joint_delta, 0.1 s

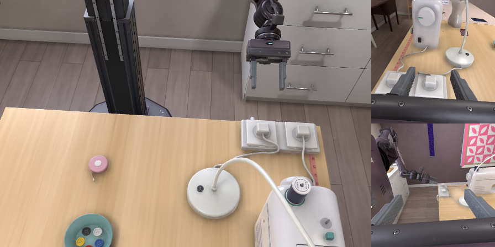R joints 10 48 22 141 -68 41 -106, 310 -85 425, -3 99 -15, 100 3 2, 110. L joints 37 116 -120 117 59 8 -99, 306 518 151, 94 1 -35, 1 -100 0, 63. Torso joints 828. Camera 970 333 895, -57 -3 -82, -6 100 1

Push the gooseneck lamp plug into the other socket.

done
